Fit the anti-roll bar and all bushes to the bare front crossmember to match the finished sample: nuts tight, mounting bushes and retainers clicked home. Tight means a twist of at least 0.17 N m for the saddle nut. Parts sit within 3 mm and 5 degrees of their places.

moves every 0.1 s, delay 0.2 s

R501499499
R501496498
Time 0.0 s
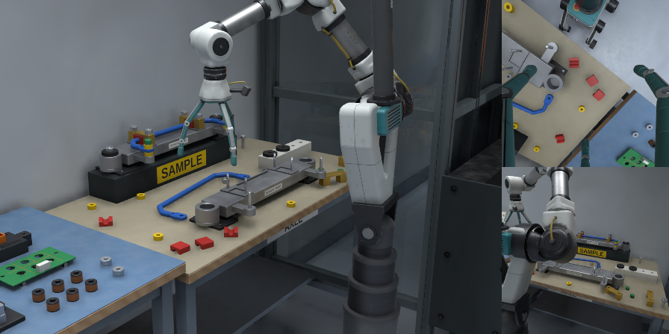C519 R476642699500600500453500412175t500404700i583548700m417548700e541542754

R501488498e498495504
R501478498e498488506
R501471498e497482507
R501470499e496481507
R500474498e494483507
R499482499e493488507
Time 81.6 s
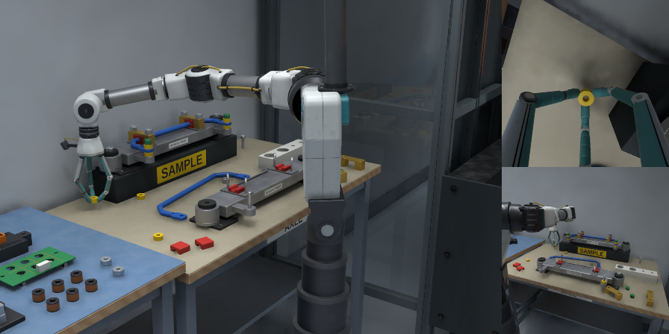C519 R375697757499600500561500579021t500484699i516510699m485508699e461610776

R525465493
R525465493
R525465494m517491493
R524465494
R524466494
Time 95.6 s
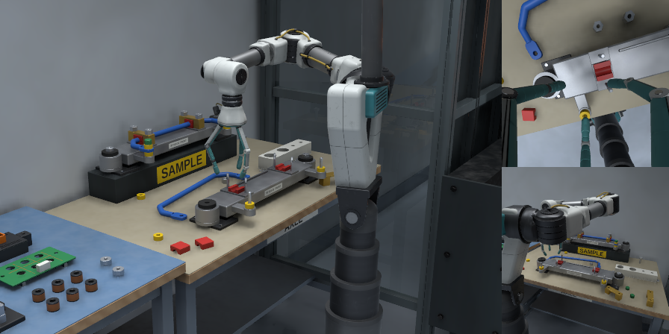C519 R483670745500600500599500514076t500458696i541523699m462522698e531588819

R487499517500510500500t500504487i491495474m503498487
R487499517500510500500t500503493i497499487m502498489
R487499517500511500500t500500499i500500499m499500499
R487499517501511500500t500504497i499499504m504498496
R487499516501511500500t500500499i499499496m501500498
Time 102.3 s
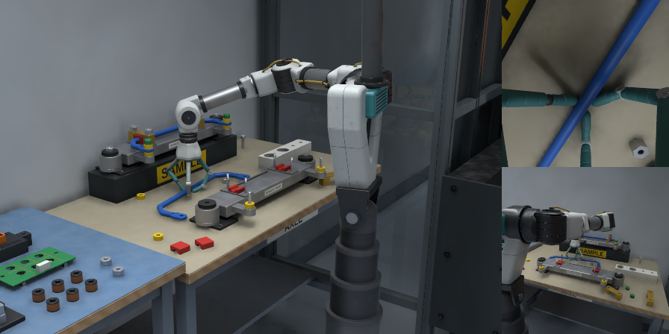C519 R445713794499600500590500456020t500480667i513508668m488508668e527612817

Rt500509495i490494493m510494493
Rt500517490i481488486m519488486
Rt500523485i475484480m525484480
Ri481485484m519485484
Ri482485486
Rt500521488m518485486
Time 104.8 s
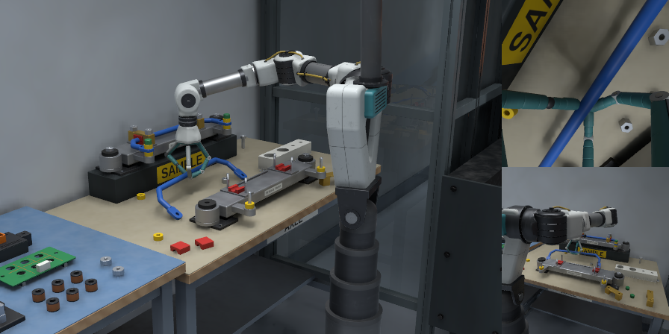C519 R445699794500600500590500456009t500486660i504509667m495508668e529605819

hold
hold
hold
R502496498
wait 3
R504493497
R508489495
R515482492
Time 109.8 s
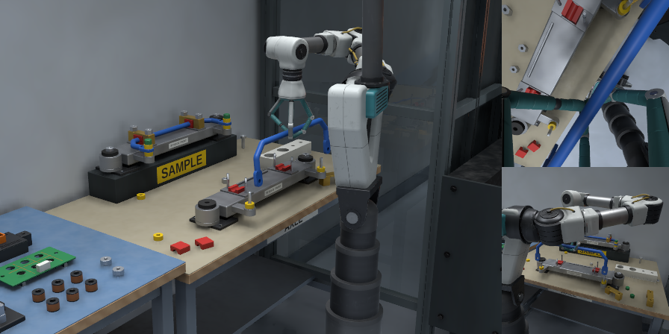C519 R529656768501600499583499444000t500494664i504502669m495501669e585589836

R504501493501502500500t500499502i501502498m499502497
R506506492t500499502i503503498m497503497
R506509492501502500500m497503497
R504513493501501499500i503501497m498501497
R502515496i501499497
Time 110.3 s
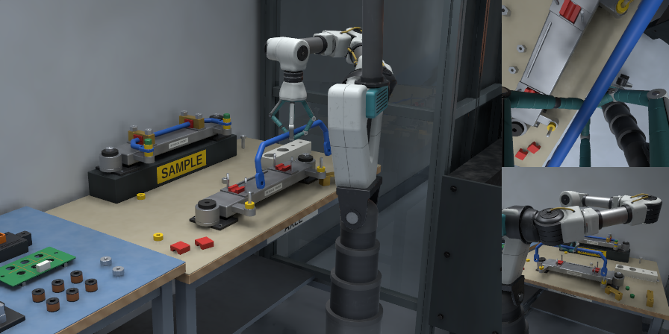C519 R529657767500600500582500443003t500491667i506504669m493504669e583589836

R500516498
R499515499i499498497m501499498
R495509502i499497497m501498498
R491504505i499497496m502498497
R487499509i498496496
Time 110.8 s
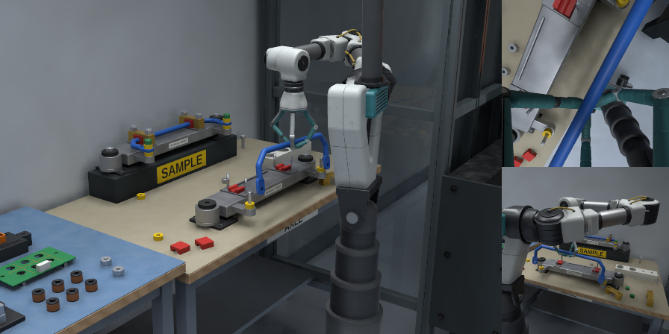C519 R530665766501600501582499442008t500491668i509507669m491506668e581591836

R485498510t500502499m502497498
R485498510i497496497
R484499510m502497498e503500500
R484500510e503499500
R484500510t500503498i497496497m503498498
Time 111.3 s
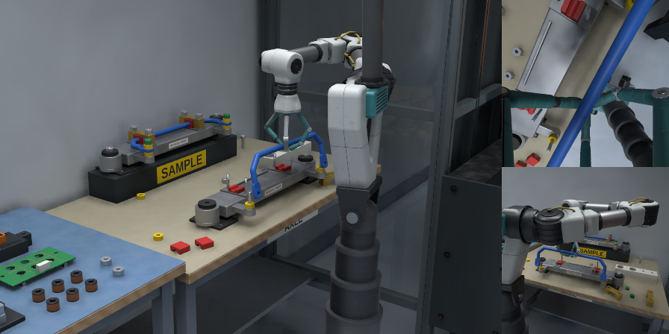C519 R525667770502600501582499442007t500491668i509505668m492505667e581592836

R485502510
R485503509
R485505509t500504497
R486506508
R486507508t500505497
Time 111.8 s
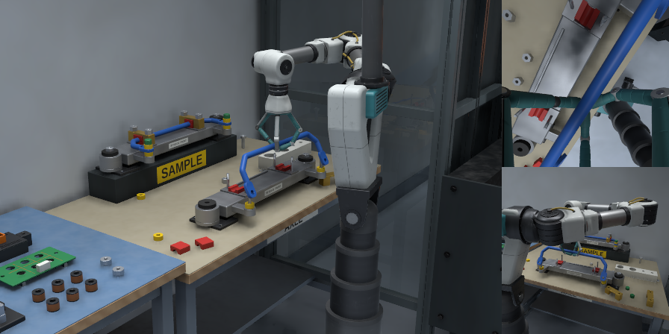C519 R518669775502600501582499442005t500490669i508504667m493504667e579592836

R487508508t500505496i498497499
R488508508
R489508507i499498500m501500500
R490508506
R490508506i499499500m500500501
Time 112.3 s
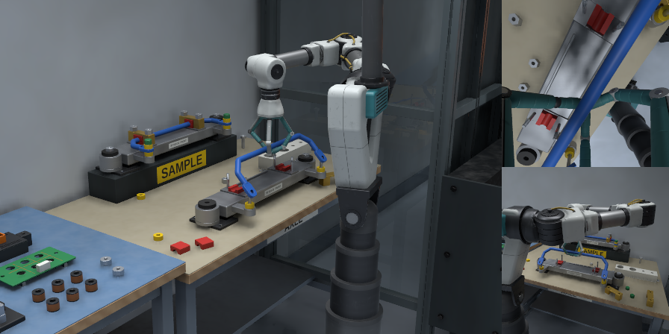C519 R512673779502600501582499442002t500492667i506503666m494503666e577594836

R490509506
R490509506i499499499
R491510505i500498499
R491510505m500498499
R493507503
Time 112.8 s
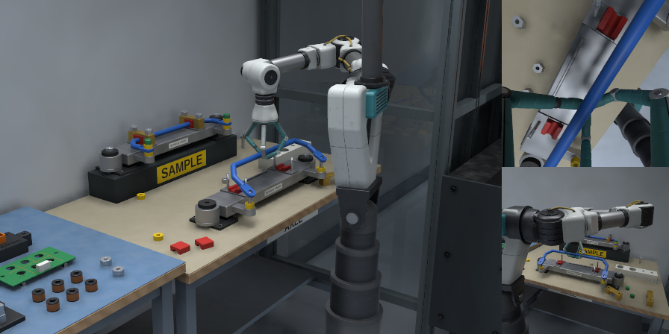C519 R508678782502600501582499442003t500492667i506505668m494505668e575596836

Rt500502498m499497498
Ri500496497
hold
R500499498t500501499i499495497m500496498
hold
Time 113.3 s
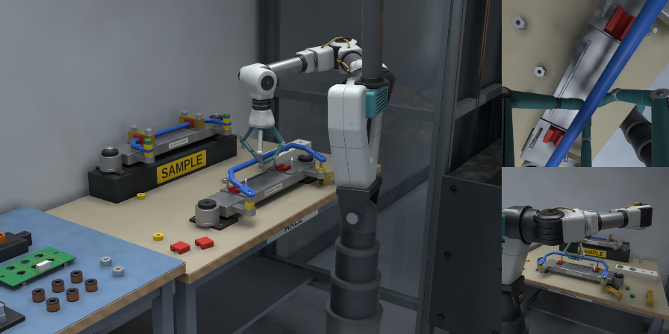C519 R506682783501600501582500442005t500493666i507506668m493506668e574597836

Rm500496498
Ri499495497
R500496499t500501500
R500497499m501496498
R499501500
R498507500m501497497
R498513501
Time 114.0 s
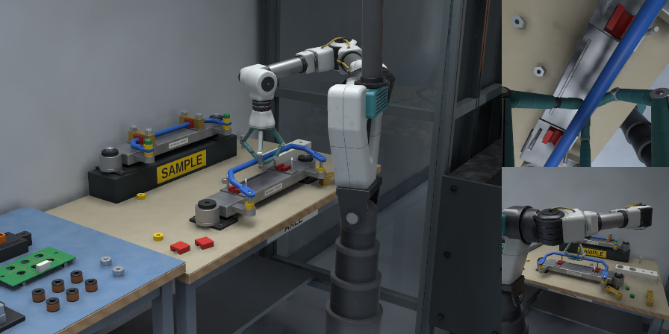C519 R506683783501600501582500442004t500492667i508504668m492504668e574597836

R497516501t500501499
R497518501
R497518501
R497517501m501497498
R497514501
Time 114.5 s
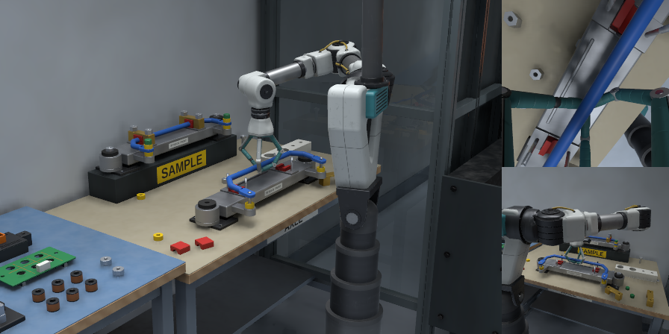C519 R505690784501600501582500442004t500491668i508504667m493504667e572600836

R497511501499500501500
R498507501t500498499i501497497m498499498
R498503501499500501500t500491500i507501498m492502499
Rt500485500i512504498m487505499
Rt500488500i513504498m487505499
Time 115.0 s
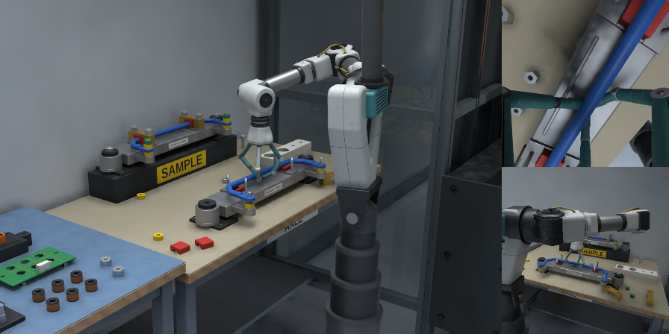C519 R504696784501600500582500442006t500491667i508505667m491505667e572602836

Rt500495500i510503497m491504498
Rt500499501m495502498
Rt500495501i507501498m494502498
R501497499t500490501i508502498m493503498
R501497498t500489501m493502499
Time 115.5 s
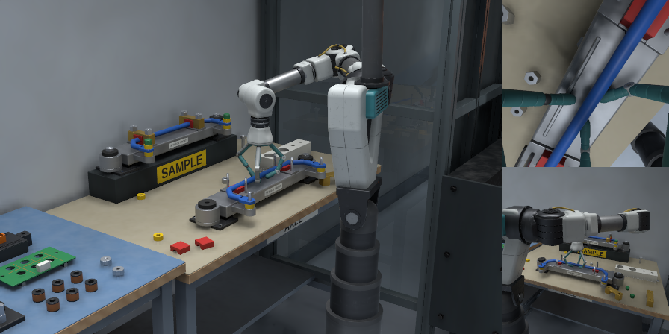C519 R504697784500600500582500442038t500478667i524513666m476514667e572603836

R502498498t500490501i504500499
R503500497i501500501m501500501
R504500497t500494502i496500502m505499502
R504500497i495500503
hold
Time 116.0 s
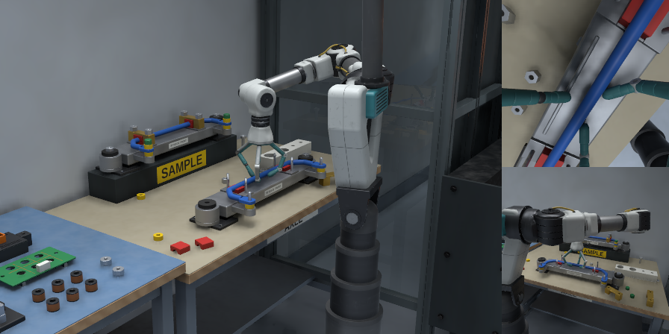C519 R504696784500600500582500442053t500470667i531515665m470516666e572603836

Rm502499500
Rt500496501
Ri499500500
Rt500497501
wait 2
R501494498t500498501
R501488498
R501479498t500499500
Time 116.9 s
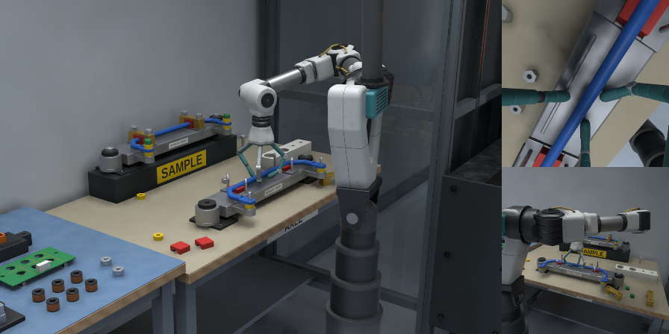C519 R505696783500600500582500442047t500469668i526515668m475514667e573603837

R501472499t500502499e507489500
R501467499
R500465498
R501469498t500501500
R501475498
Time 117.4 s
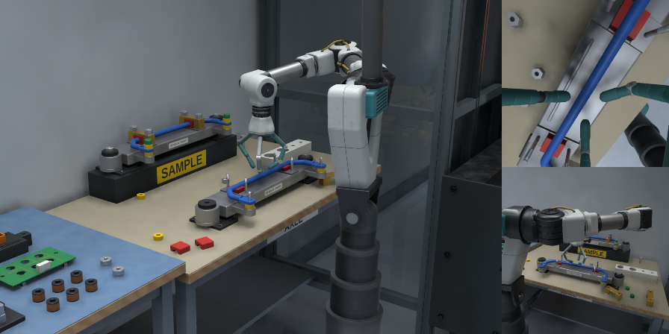C519 R505687784500600500582500442047t500470668i526515668m475514667e574599837

R501484499
hold
hold
hold
hold
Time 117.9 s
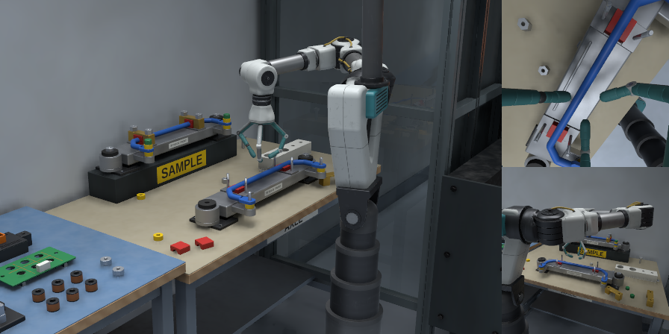C519 R505679783500600500582500442046t500470668i526515668m475514667e575597836

hold
hold
R499499498
hold
hold
R500499499
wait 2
Rt500497503i502501503m498501503
Rt500482517i514508517m486508517
Rt500459529i535520529m465520530
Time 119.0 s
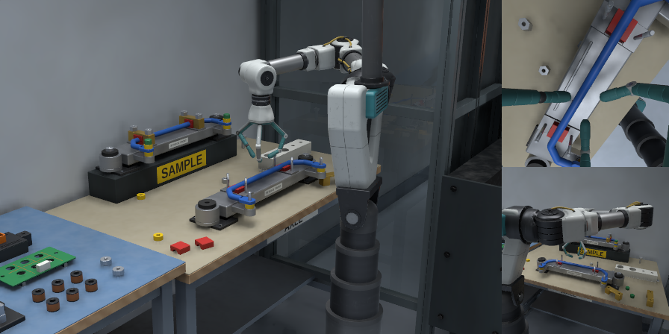C519 R505679783500600500582500442046t500470668i526515668m475515667e575597836

Rt500445526i543524527m457525527
Rt500456514i536520515m464521515
Rt500478503i521512503m478513503
Rt500492500i512507500m488507500
hold
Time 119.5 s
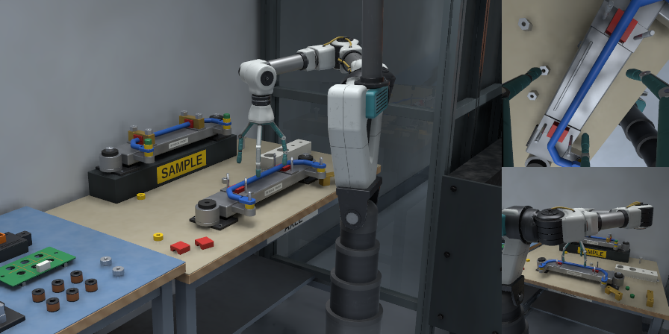C519 R505679783500600500582500442164t500408700i575543701m425543700e575597836

hold
R499493495t500506500i494496500m506497500
R496486490500499500500t500512500i489494500m511494500
R492478482500497501500
R488475476500494501500t500511499i491495499m509495499
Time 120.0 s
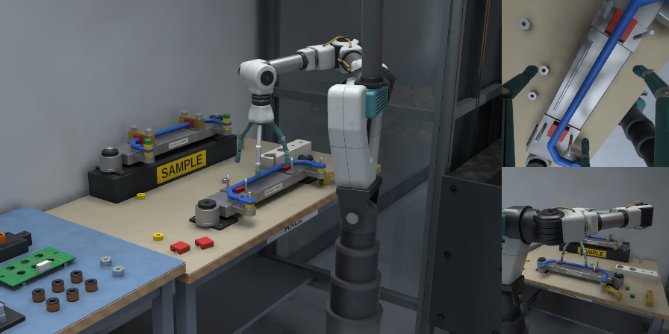C519 R505678783500600500582500442171t500408700i580546700m420546700e575597836

R485478471499490501500t500511500i491495500m509495500e476488495
R483484468499486501500t500511500i491495500m510494500e472489494
R483491467499483501500t500512500i490494500m510494500e470493493
R482496466499481502500t500511500i491495500m510494500e471495493
R483498466498480502500t500512500i490495500m510494500
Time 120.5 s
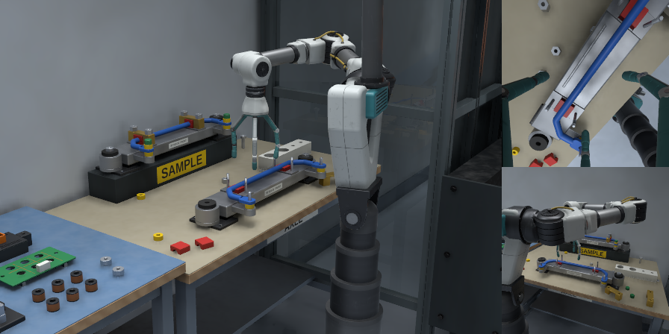C519 R499670773499600499588500453135t500427700i564537700m436537700e565592834

R483499466498480502500t500512500i490494500m510494500
R483498467498480502500t500512500i490494500m510494500
R483499467499480503500t500512500i490494500m510494500
R483499466499480503500t500512500i490494500m510494500
R483500467499480503500t500512500i490494500m510494500
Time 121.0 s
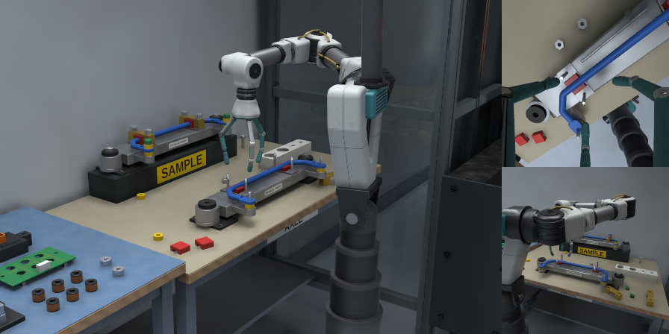C519 R492669759498600497598502480097t500446700i549528700m452528700e551590830

R482499466499480503500t500512500i490494500m510494500
R482499467499480503500t500505500i490494500m509495500e474500487
R483499466499480503500t500505500i495497500m504498500e473500485
R483499467499480503500t500502500i496498500m503498500e475499485
R483499467499480504500t500510498i491495498m510494498
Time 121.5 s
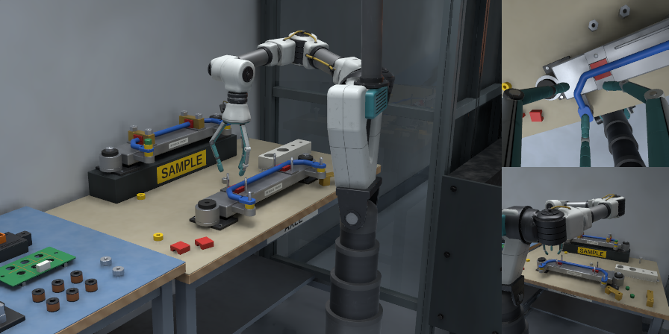C519 R485669745495600494599506509063t500462700i533519700m467519700e538590823

R483499467499480504500t500501500i498499500m502499500
R483499467500480504500
R483499467500480504500
R483499466500480504500
R483499466500480504500
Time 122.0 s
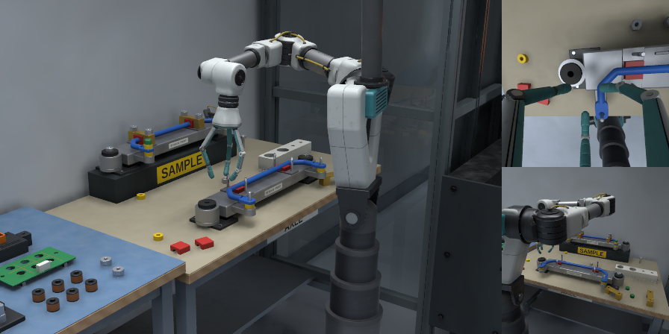C519 R477669732492599492592510538056t500466700i530517700m470517699e526590816

R483499467500480504500
R483500467500481504500
R482503466500482504500
R482506465500484503500
R482511465500487503500e478505475
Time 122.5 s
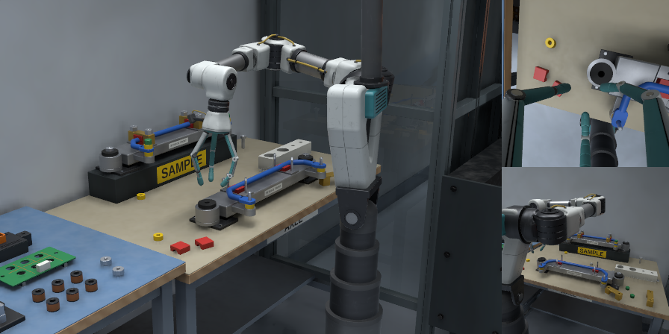C519 R470669718490599489577514562057t500465700i530517700m470517700e516591806

R482515466500490502500
R483520467500493502500
R483523468
R484525468
R484527469
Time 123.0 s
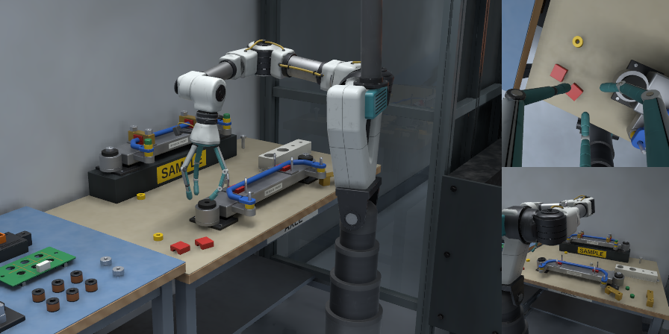C519 R462675704489599488565516574057t500465700i530517700m470517700e506594794

R485527469
R484528470500500501500
R484527470
R484527470
R487523474
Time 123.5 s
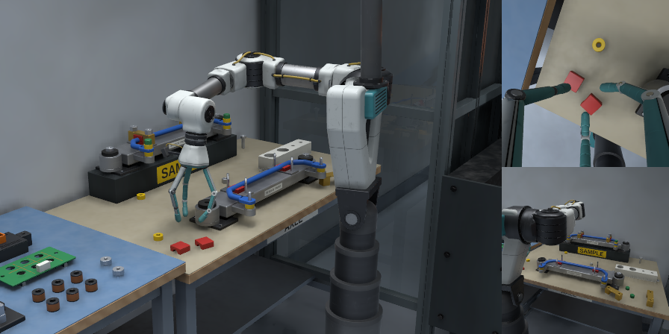C519 R455687691489599487564517575057t500465700i530517700m470517700e498601782

R490518479
R494510487
hold
hold
R501500499
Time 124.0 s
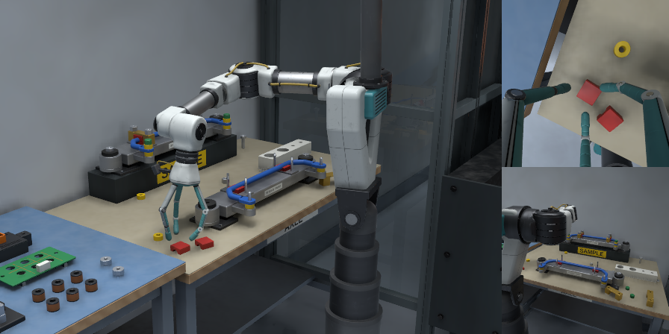C519 R451695682489599487564517575057t500465700i530517700m470517700e494607772

hold
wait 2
R501503499
R501508500
R501514501
R500517501
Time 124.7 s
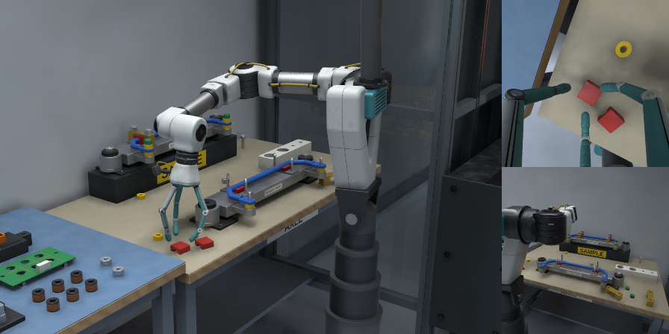C519 R451696682489599487564517575057t500465700i530517700m470517700e494607771

R500516500500501500500
R500513499
hold
hold
hold
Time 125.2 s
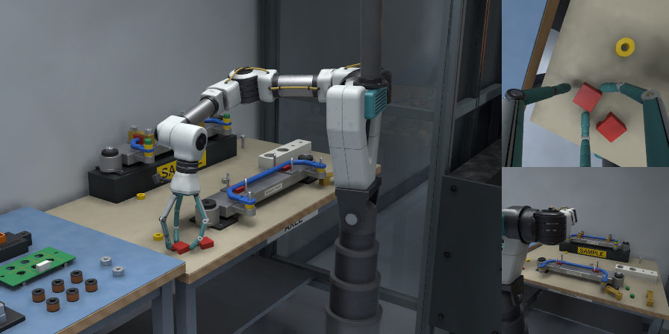C519 R451702683489599487565517574057t500465700i530517700m470517700e494611771

Rt500503500i497498500m503499500
Rt500505500i495497500m504497500
Rt500505500m504497500
Rt500505500i495497500m504497500
Rt500504499i496498499m504498499
R500500499t500508498i489494497m511494497
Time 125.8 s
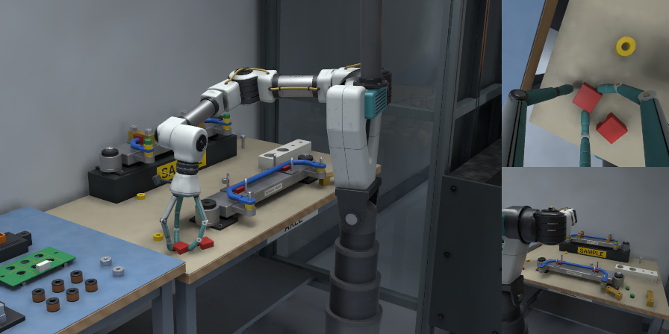C519 R451703683489599487565517574047t500470700i526515700m473515700e494611771

Rt500513496i482490494m518490494
Rt500514496i479489493m521489493
Rt500495502i500502501m502502501
Rt500493503i500503501m502503501
Rt500492503i500504501m502503501
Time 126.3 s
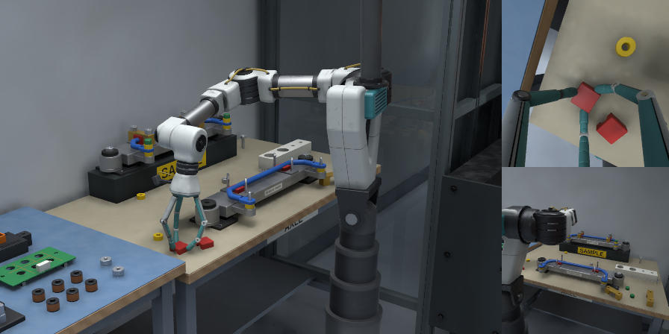C519 R451703683489599487565517574036t500479697i523511699m476511698e494611771

Rt500497500i498503500m503502500
Rt500501499
Ri497501500m503501500
Rm504500500
R501495499i496500499
R501488499
